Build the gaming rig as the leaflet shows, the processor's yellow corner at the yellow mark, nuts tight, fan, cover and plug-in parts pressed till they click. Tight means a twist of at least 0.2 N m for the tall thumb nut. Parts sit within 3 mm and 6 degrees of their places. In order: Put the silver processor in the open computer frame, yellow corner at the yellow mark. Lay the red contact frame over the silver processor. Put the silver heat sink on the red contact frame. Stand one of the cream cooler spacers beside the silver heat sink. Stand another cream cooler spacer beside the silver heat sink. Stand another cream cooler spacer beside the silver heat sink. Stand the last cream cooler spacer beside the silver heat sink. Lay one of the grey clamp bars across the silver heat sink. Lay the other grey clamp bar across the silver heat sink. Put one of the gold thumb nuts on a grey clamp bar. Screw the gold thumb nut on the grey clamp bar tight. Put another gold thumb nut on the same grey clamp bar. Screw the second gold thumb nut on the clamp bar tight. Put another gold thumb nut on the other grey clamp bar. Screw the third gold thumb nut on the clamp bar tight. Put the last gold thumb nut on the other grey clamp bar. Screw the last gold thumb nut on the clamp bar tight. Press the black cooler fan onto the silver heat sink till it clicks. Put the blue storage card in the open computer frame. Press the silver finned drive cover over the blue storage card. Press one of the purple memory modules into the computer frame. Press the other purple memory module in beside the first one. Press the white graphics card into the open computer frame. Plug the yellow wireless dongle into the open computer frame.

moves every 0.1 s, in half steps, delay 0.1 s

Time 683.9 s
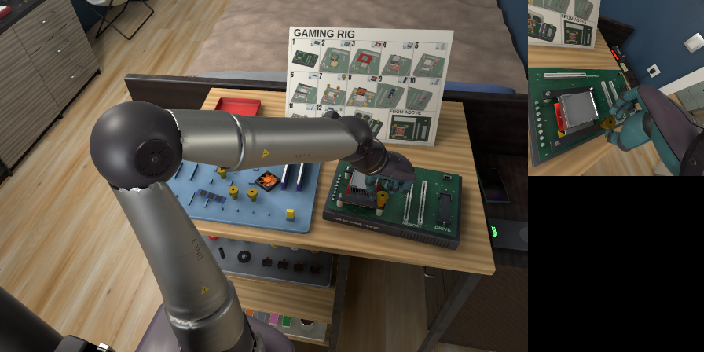C547 R549662385499600499589501546027t515525624i524567625m506568625r490541561l478539555e459571329

R501496497502424499500r500500502l500500503
R501496497502424499500r500500502
R502496499502422499500l500500502
R502496499502412499500r500500502
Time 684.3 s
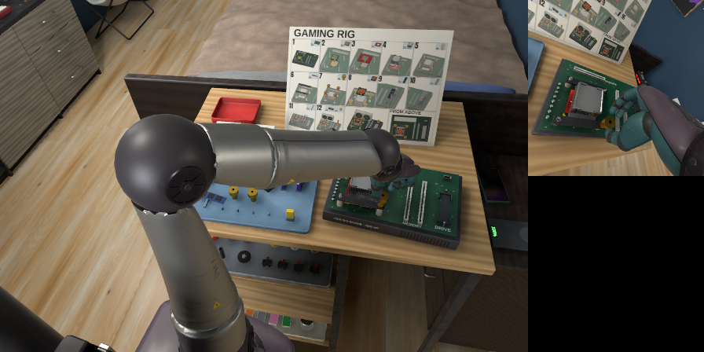C547 R549662384500600499561501579027t515526624i524568625m506568625r490541564l478539558e469568319

R502498499502400499500
R502498499503386501500
R503498501503372501500
R502500499501374502500e587538581
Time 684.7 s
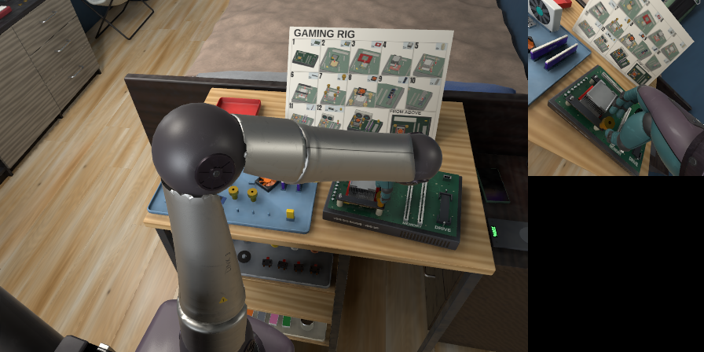C547 R550661385501600499507501600027t515526624i524568625m506568625r490541566l478539559e477570325

R502500496501410502500
R500502496
hold
hold
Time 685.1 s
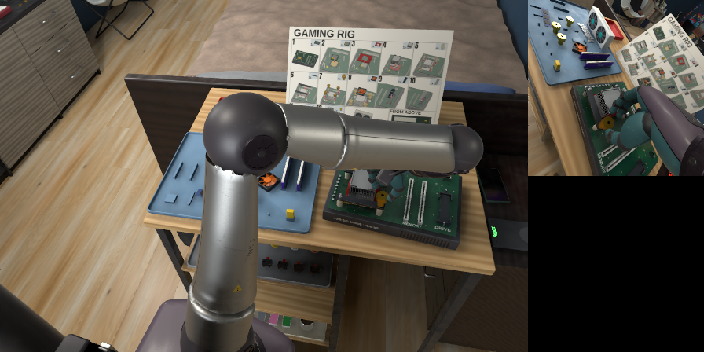C547 R550661385500600500460500592027t515526624i524568625m506568625r490541566l478539559e488575335

hold
R499500498500468500500t500501500m500498500
R499500498500436500500t500504500i500497500m500495500
R502500499500408500500
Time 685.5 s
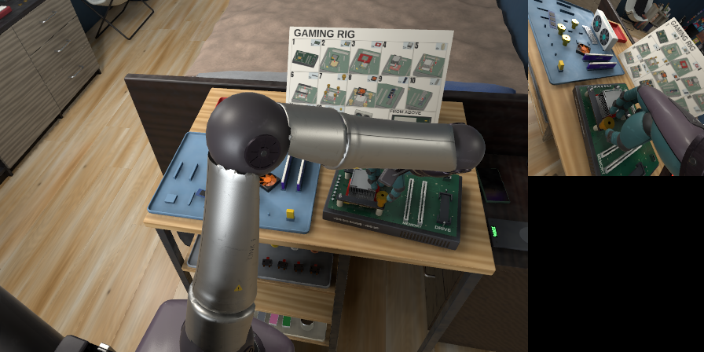C547 R550661385500600500452500588026t515526624i524567625m506567625r490541566l478539559e489575336

R502500499500402500500t500504500i500497500m500495500
R500498500500400500500t500503500i500497500m500496500
R499500498500406500500t500503500i500497500e542538542
R499508498498432501500t500503500i500497500m500498500
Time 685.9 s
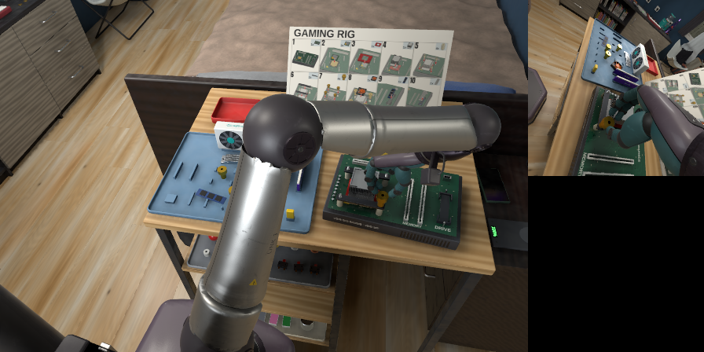C547 R550661385501600501413500549017t515531624i524563625m506561625r490541566l478539559e498581342

R499518498498472501500t500499500i500501500
R499518498498538501500t501507498i499497499m500495498r500500499l501500499
R498510497500596500500t500502500i500498500m500499500r500499500l501500500
R500508496500634500500t501508498i499497499m500497499r500500499
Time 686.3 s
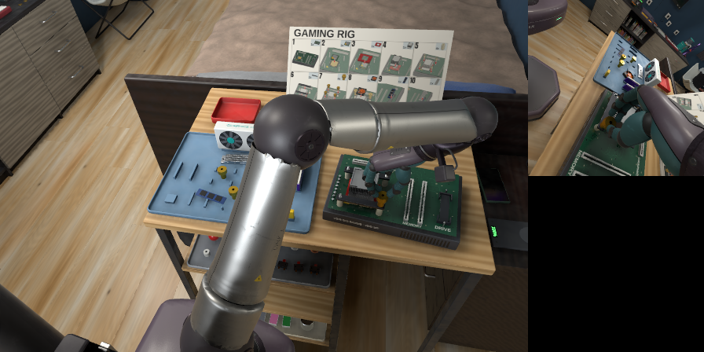C547 R550663385500600500408500540010t515535623i523561624m506558624r490541565l479539559e501584346

R500506496500650500500t502516494i499493498m499493498r500500497l500500498e414444440
R500506496500654500500t503524490i498489496m499489496
R498504497500654500500t503520492i499492497m499492497r500500497l501500497
R498504497501646502500t503517493i499493498m500498499r500500497l501501498
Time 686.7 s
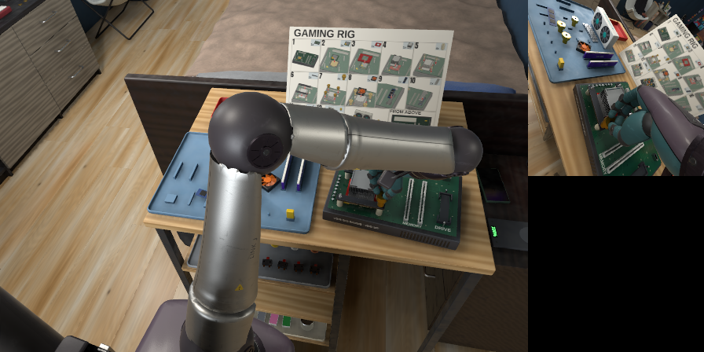C547 R550663385500600499468501595001t514538623i523559624m505550621r490540563l479539557e489575336

R499506498503638501500t503512496i499495499m500503502l501501498
R499506498502622499500t502507498i499498500m501505503r500500497l500500498
R497506499500604500500t502503499i499499500m501505502l500500498
R497506499500590500500t502500500i500501501m501504502r500501497l500500498e451494481
